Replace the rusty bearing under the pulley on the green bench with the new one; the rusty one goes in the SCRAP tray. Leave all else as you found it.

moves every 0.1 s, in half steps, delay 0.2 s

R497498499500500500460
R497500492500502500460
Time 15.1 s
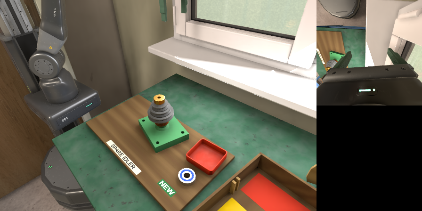C537 R512553457500600500566500575110e419488462

R494502480500504500460
R488504457500508500460
R484508432500514500478
R481510414500520500500
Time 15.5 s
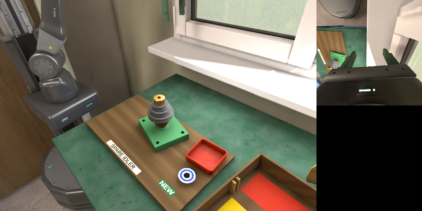C537 R511554452500600500569500573070e419487460

R480512408500524500500
R479512406499526498500
R477510405499528498500
R479510403500528500500
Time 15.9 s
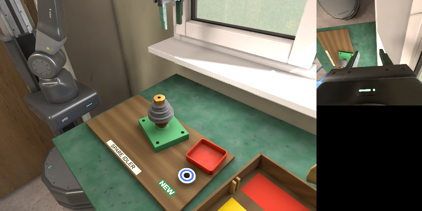C537 R507557433500600500580500560060e417487454

R479512403500528500500
R480514405500530500500
R479512406500530500500
R479514403498530501500
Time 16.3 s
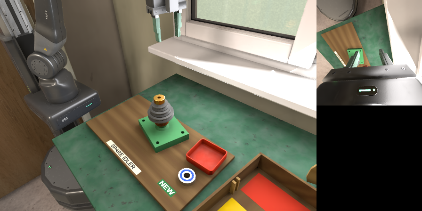C537 R503559411500600501592500540060e418487446

R477516405497528499500
R479518406499526498500
R480520408500526500500
R480526412498524501500
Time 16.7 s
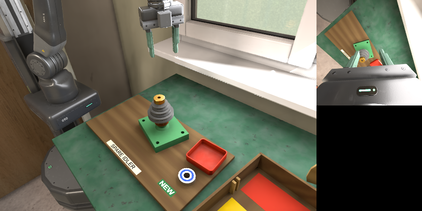C537 R498563390500600501598500520060e420490438

R481532421498520501500
R486530442499514498500
R492528467499508498500
R497516488
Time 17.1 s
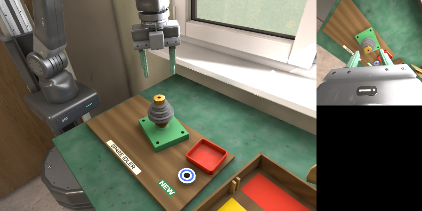C537 R495570373500600501600500504060e423493429

R499506498
hold
hold
hold
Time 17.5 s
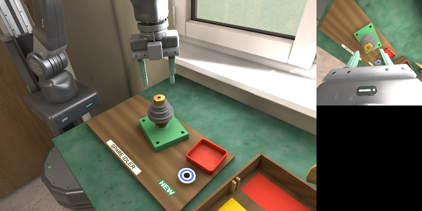C537 R495573371500600500600500503060e424494428

hold
R497498502
R497496502
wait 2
R498500501500502500500
R497502499500512500500
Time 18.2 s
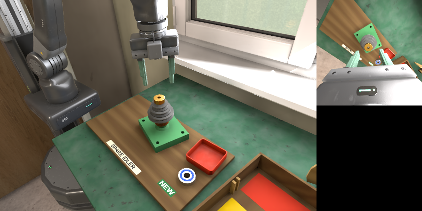C537 R494572371500600500600500503060e424494428

R497506499500528500500
R497510499500550500500
R497512499500570500500
R496514501500584500500
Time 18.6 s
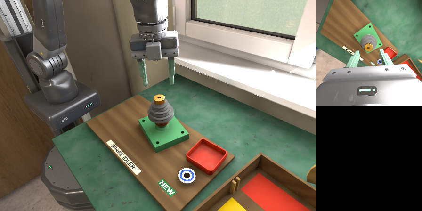C537 R494573371500600500599500487060e424494428

R496514501500590500500
R496514498500592500500
R498514497500594500500
R497514499499594498500
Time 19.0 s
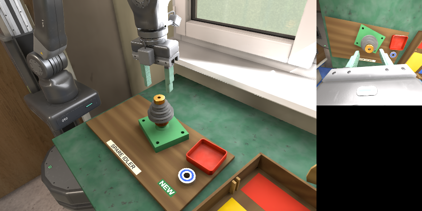C537 R494577371500600500571500430060e425495428

R496514501499592498500
R497514499500586500500
R499514498500578500500
R497510499500558500500
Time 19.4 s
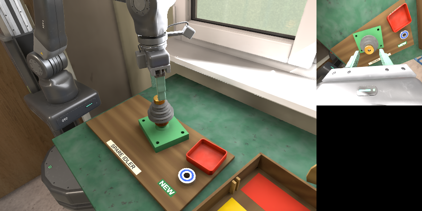C537 R494580370500600500509500400060e425495427

R496506501500536500500
R497504499500518500500
hold
hold
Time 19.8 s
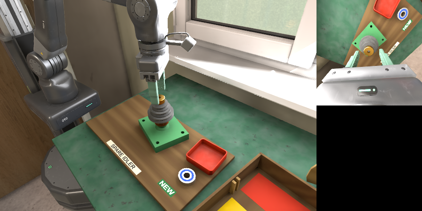C537 R493583370500600500470500405060e426495427

hold
R499506503
R499516503
R498520504
R498518504
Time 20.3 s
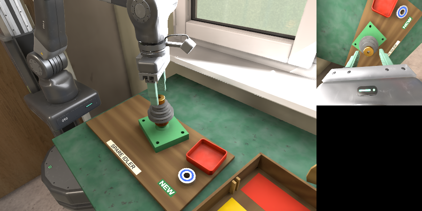C537 R494584370500600500470500405060e426496427

R499510503
hold
hold
R498498501500500500460
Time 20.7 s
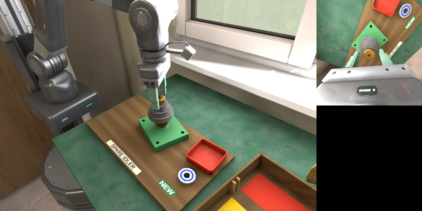C537 R494588371500600500470500405060e427496426

R498498501500500500460
R498498501500500500460
R498498501500500500460
R498498501500500500490
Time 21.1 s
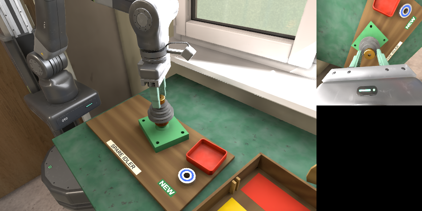C537 R494587370500600500470500405032e427496426

R498498501500500500490
R498498501500500500490
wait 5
R498498501500456500500
R498496501500412500500
R498496501500398500500
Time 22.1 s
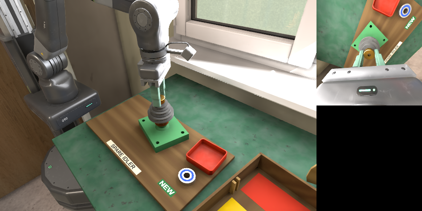C537 R494587370500600500482500402032e427496426

R498496501500398500500
R498494501500398500500
R498494501502398499500
R498494501502398499500
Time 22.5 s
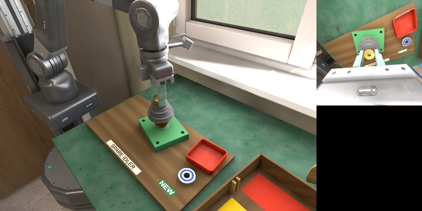C537 R494587370500600500557500418032e427496426

R498494501500398500500
R498494501500398500500
R498494501500398500500
R498494501500398500500
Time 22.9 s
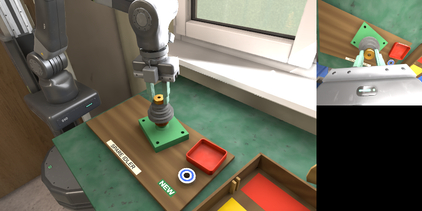C537 R494587370500600500598500482032e427496426

R498494501500396500500
R498494501500396500500
R498494501500398500500
R498492501500398500500
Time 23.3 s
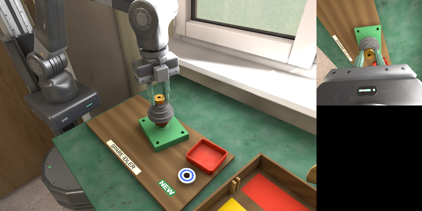C537 R494587370500600500582500557032e427496426

R498492501500398500500
R498492501500398500500
R498492501500398500500
R498492501500398500500
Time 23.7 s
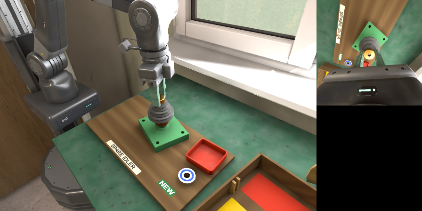C537 R494587370500600500518500598032e427496426

R498492501500398500500
R498492501500398500500
R498492501500398500500
R498492501500398500500
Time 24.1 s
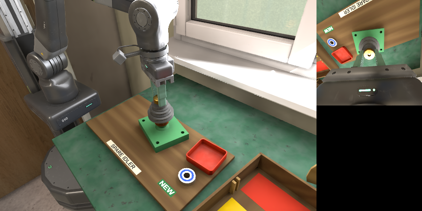C537 R494587370500600500444500583032e427496426

R498494501500398500500
R498494501500398500500
R498494501500398500500
R498494501500398500500
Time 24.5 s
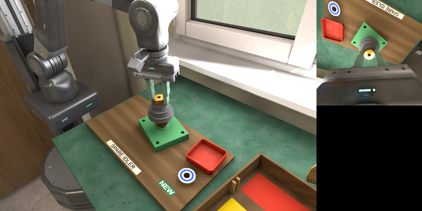C537 R494587370500600500402500519032e427496426

R498494501500396500500
R498494501500396500500
R498494501500406500500
R498494501500442500500
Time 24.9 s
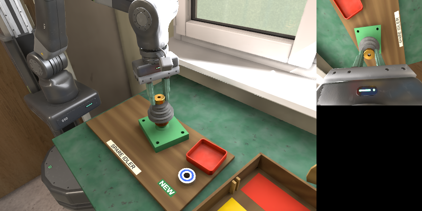C537 R494587370500600500418500443032e427496426

R498494501500480500500
hold
hold
R498494501500500500511
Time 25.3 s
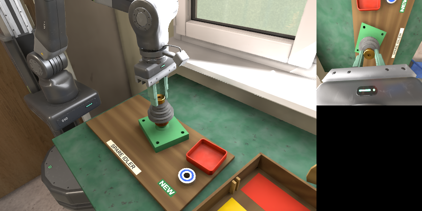C537 R494587370500600500435500424032e427496426

hold
hold
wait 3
R498500501500524500500
R498500501500568500500
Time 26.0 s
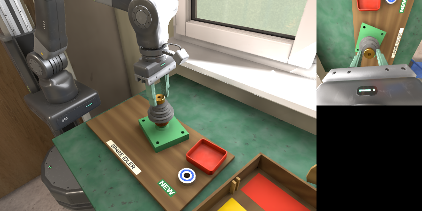C537 R494586371500600500435500424043e427496426

R498500501500598500500
R498502501500606500500
R498500501500608500500
R498500501500608500500
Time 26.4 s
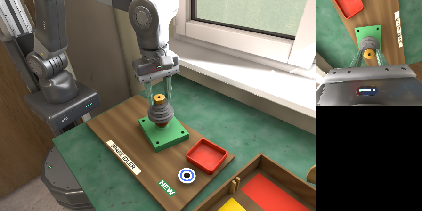C537 R494587371500600500402500479043e427496426

R498500501500606500500
R498500501500606500500
R498498501500608500500
R498498501500608500500
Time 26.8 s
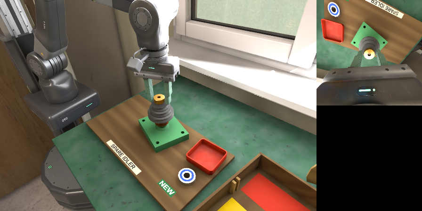C537 R494587371500600500418500557043e427496426

R498498501500606500500
R498498501500606500500
R497498499500608500500
R497498499500608500500
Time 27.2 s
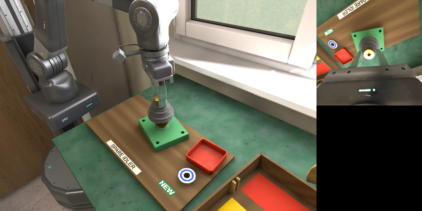C537 R494587371500600500486500599043e427496426

R498498501500608500500
R498498501500608500500
R498498501500606500500
R498500501500606500500
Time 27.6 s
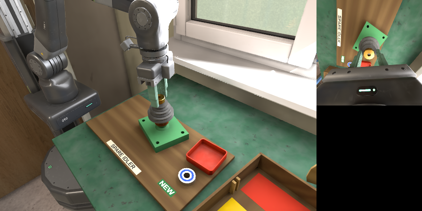C537 R494587371500600500564500577043e427496426

R498500501500608500500
R498498501500608500500
R498498501499606498500
R498498501499606498500
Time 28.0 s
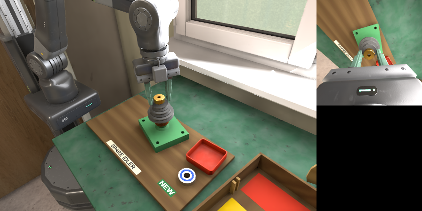C537 R494587371500600500600500506043e427496426

R498498501500608500500
R497498499500608500500
R497498499500606500500
R498498501500606500500
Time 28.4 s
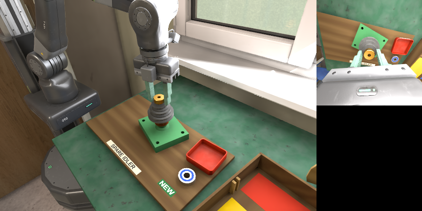C537 R494587371500600500572500431043e427496426

R498500501500608500500
R498500501499608498500
R498498501499582498500
R498496501500538500500
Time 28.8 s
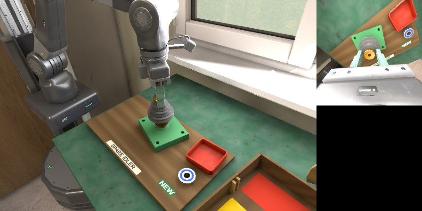C537 R494587371500600500499500400043e427496426

R498498501500510500500
hold
R498498501500500500460
R498498501500500500460
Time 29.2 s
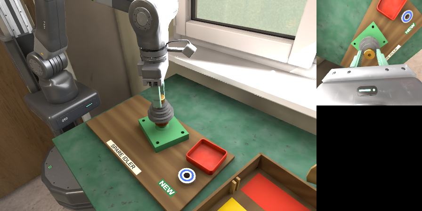C537 R494587371500600500481500402043e427496427

R498500501500498500460
hold
R498498501500500500468
hold
hold
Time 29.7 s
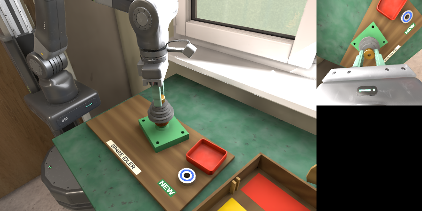C537 R494587370500600499482499402032e427496427

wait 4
R498498501500454500500
R498496501500408500500
R498496501502394499500
R498496501500394500500
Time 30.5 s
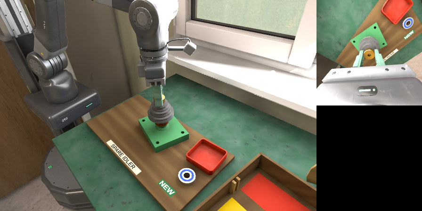C537 R494587370500600499516499401032e427496427

R498494501500394500500
R498494501500392500500
R498494501500392500500
R498494501500392500500
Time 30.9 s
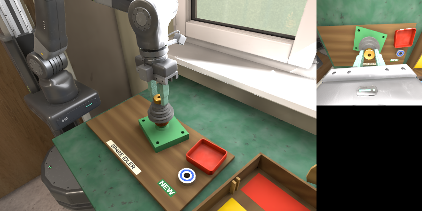C537 R494587371500600500583499444032e426496427

R498494501500394500500
R498494501500394500500
R498494501500392500500
R498494501500392500500
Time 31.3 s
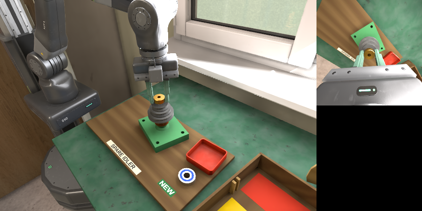C537 R494587371500600500597500522032e426496426

R498494501500392500500
R498494501500392500500
R498494501500394500500
R498494501500394500500
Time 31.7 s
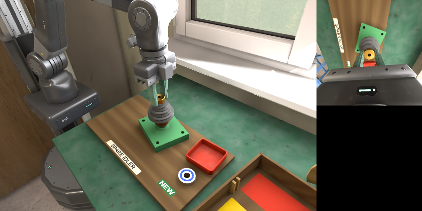C537 R494587371500600500549500587032e427496426

R498494501500392500500
R498494501500392500500
R499494503500392500500
R499494503500392500500
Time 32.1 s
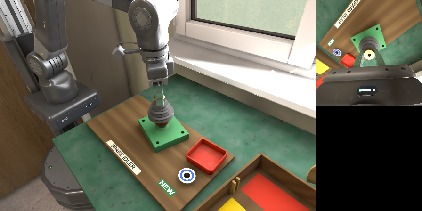C537 R494587370500600501470499595032e427496426

R498494501500392500500
R498494501500394500500
R498494501500394500500
R499494503500392500500
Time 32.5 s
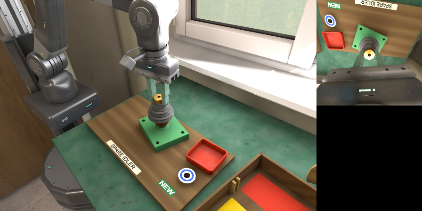C537 R494587370499600500410499543032e427496426

R499494503500392500500
R499494503500392500500
R498494501500392500500
R498494501500400500500
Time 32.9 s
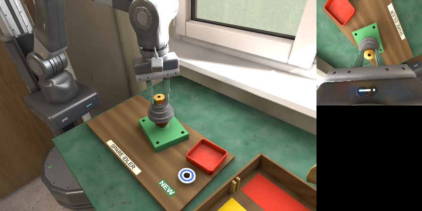C537 R494587370499600500407499463032e427496427

R498494501500440500500
R498494501500480500500
hold
hold
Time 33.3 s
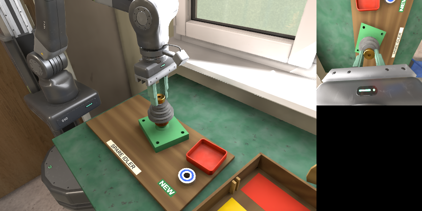C537 R494587370500600500435499424032e427496427

R499494503500500500511
hold
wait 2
R497496502
hold
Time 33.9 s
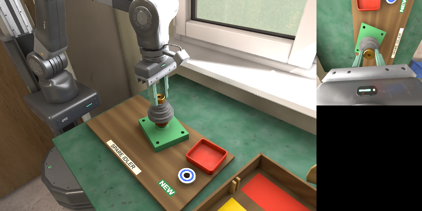C537 R494586371500600499435499424043e427496427

R497500499502508499500
R497500499502546499500
R498500501500586500500
R498500501500604500500
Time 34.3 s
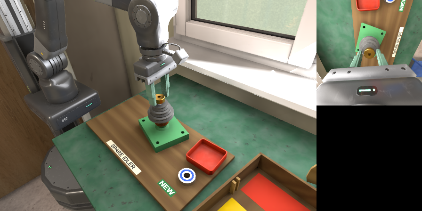C537 R494586371500600500424500435043e426496426

R498502501500606500500
R498500501500606500500
R498500501500608500500
R498500501500608500500
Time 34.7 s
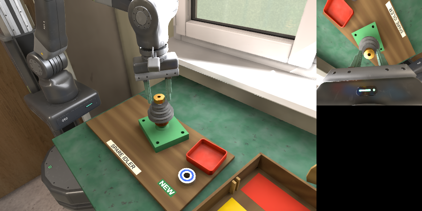C537 R494587371500600500400500509043e427496426

R498500501500606500500
R498498501500606500500
R498498501500608500500
R498498501500608500500
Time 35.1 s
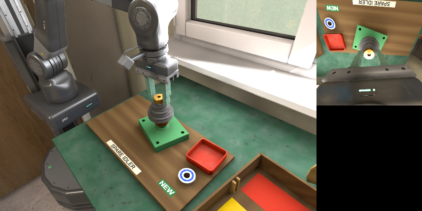C537 R494587371500600500439500579043e427496426

R498498501500608500500
R498498501500608500500
R497498499500606500500
R497498499500606500500
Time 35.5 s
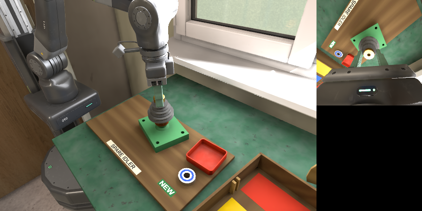C537 R494587371500600500518500598043e427496427

R498500501500608500500
R498500501502608499500
R498498501502606499500
R498498501500606500500
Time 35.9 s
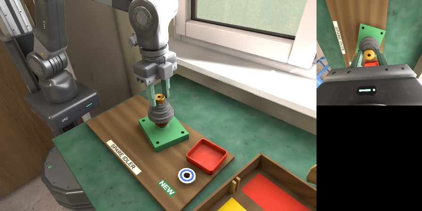C537 R494587371500600500584500554043e427496426

R498498501500608500500
R498498501500608500500
R498498501500606500500
R498498501500606500500
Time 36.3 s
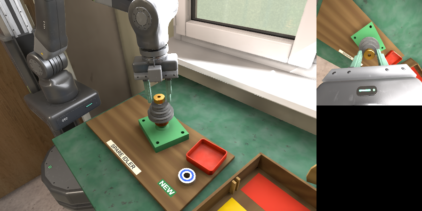C537 R494587371500600500597500475043e427496426

R497498499500608500500
R497498499500608500500
R498498501500608500500
R498500501500606500500
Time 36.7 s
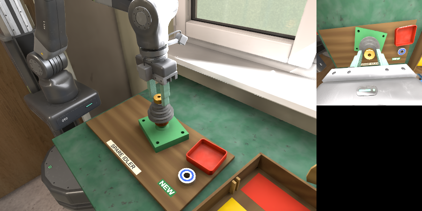C537 R493587371500600500548500412043e427496426

R498500501500598500500
R498498501500562500500
R498498501497522499500
hold
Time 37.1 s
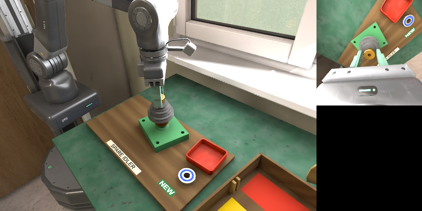C537 R494587371500600501483501401043e427496426

R498498501500500500460
R500498500500500500460
R498498501500500500460
R498498501500498500467
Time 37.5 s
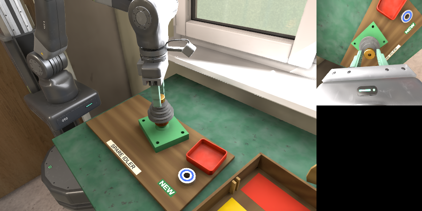C537 R494587371500600499481499402033e427496427

hold
hold
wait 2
R498498501500454500500
R498496501500410500500
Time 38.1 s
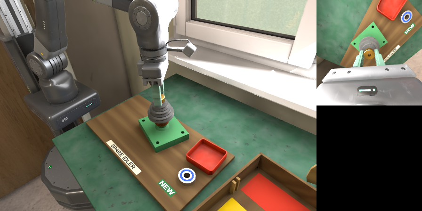C537 R494587370500600499482499402032e427496427

R498496501500396500500
R498496501500392500500
R498494501500392500500
R498494501500394500500
